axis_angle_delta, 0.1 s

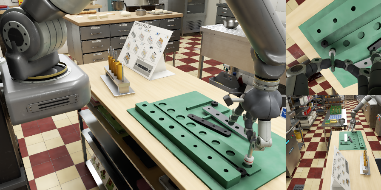R 551 -310 941, 0 0 -100, 55 83 0, 6, tips 0 -17 157, 30 109 169, 0 12 159, -30 109 169. Base. Camera -19 -650 1375, 46 78 -44, 86 -51 0

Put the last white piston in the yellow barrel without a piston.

position: 0.0 0.0 0.6; rotation: 0.61 0.64 0.46 0.1; gripper: 0.0; thumb: 0.0 1.0 -0.5; index: 0.0 -0.7 0.4; middle: 0.0 -1.7 -1.0; ring: 0.0 -0.8 0.5
base: 0.0 0.0 0.0
